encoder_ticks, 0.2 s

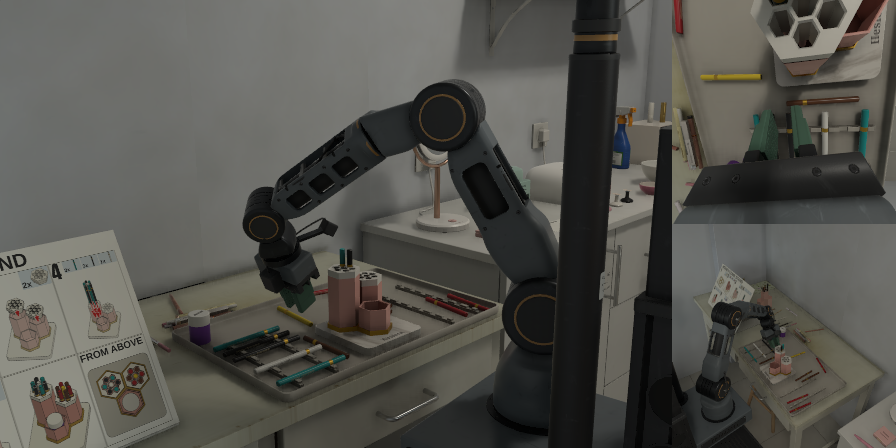R joints -22 21 104 -27 64 129, 479 88 90, 5 -42 -90, -100 4 -7, 20. Torso joints 333. Base. Camera -386 956 537, 65 -72 -25, -75 -66 -2
1795,2288,3234,1739,2781,3518,20,333,0,0,2048

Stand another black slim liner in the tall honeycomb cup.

1832,2295,3232,1843,2730,3455,20,333,0,0,2048
